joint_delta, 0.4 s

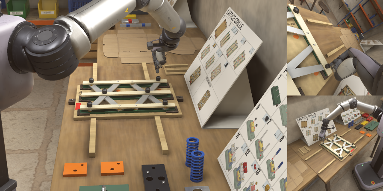R joints 117 16 5 63 32 -39 -83, 635 -174 72, -1 0 -100, 69 72 -1, 0, tips 18 37 67, 15 40 105, 5 36 62, -8 33 56. Torso joints 728. Base. Camera -737 -766 628, 83 39 -40, 43 -90 1

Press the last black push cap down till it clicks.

R455504514470505518491500t500500500i500500500m500500500r500500500 B500500500
